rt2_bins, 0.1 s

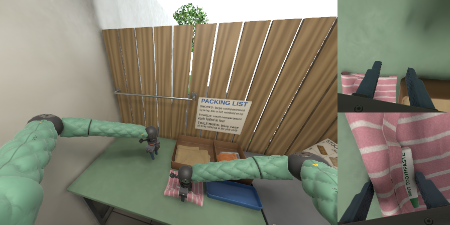R 575 34 22, 5 1 -100, 100 0 5, 67. L 709 276 152, -1 -7 -100, 99 -14 0, 40. Base. Camera 155 26 822, 86 22 -46, 25 -97 0

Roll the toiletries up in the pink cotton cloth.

0 127 128 128 127 126 130 106 128 128 128 128 128 128 162 128 128 128
